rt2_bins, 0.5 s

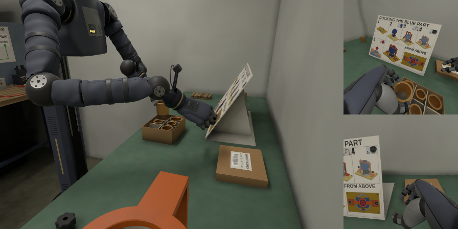R 619 -222 111, 21 64 -74, 95 -31 0, 22, tips 16 21 124, 15 73 125, 6 43 74, -10 41 65, -22 39 59. L 432 -60 127, 38 -55 -74, -83 -56 -1, 33, tips 14 -14 124, 14 -79 125, 6 -45 63, -10 -43 56, -22 -42 51. Base. Camera 620 -928 385, -16 93 -34, 99 17 -1

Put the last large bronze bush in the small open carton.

0 128 128 128 128 128 128 194 128 128 128 128 128 128 128 128 128 128 128 128 128 128 128 128 128 125 128 129 127 210 128 128 128 128 128 128 128 128 128 128 128 128 128 128 128 128 128 128
